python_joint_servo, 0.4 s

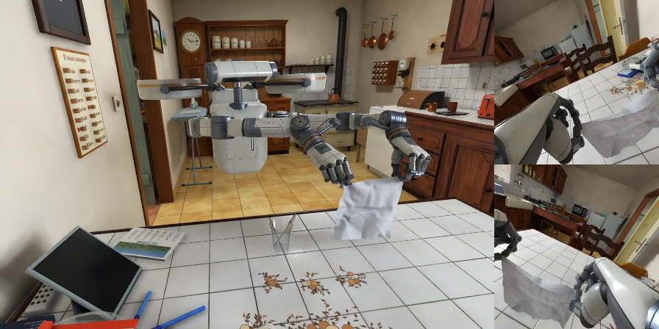R joints 98 -18 -93 50 51 -57 84, 574 233 965, 27 32 -91, 95 4 30, 0, tips 18 38 106, 19 51 107, 7 45 62, -10 43 56, -22 42 51. L joints 89 72 -78 72 98 -47 4, 570 405 960, 27 -24 -93, -96 -8 -26, 0, tips 17 -37 106, 22 -50 108, 6 -44 66, -10 -42 58, -22 -41 53. Torso joints 465. Camera 1191 -106 1260, -94 11 -32, 13 99 -4
right.servo_j([1.717, -0.318, -1.630, 0.872, 0.894, -0.986, 1.473])
right.gripper.move(0.000)
right.move_thumb(0.018, 0.038, 0.106)
right.move_index(0.019, 0.051, 0.107)
right.move_middle(0.007, 0.045, 0.062)
right.move_ring(-0.010, 0.043, 0.056)
right.move_little(-0.022, 0.042, 0.051)
left.servo_j([1.548, 1.265, -1.363, 1.265, 1.711, -0.825, 0.065])
left.gripper.move(0.000)
left.move_thumb(0.017, -0.037, 0.106)
left.move_index(0.022, -0.050, 0.108)
left.move_middle(0.006, -0.044, 0.066)
left.move_ring(-0.010, -0.042, 0.058)
left.move_little(-0.022, -0.041, 0.053)
torso.move(0.465)

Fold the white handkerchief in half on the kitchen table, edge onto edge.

right.servo_j([1.609, -0.254, -1.621, 1.103, 0.648, -1.085, 1.657])
right.move_thumb(0.018, 0.044, 0.103)
right.move_index(0.020, 0.045, 0.104)
right.move_middle(0.007, 0.045, 0.063)
right.move_ring(-0.010, 0.042, 0.056)
left.servo_j([1.447, 1.407, -1.393, 1.451, 1.709, -0.658, 0.102])
left.move_thumb(0.018, -0.041, 0.104)
left.move_index(0.020, -0.046, 0.105)
left.move_middle(0.006, -0.045, 0.063)
left.move_ring(-0.011, -0.043, 0.056)
left.move_little(-0.021, -0.042, 0.051)
torso.move(0.461)
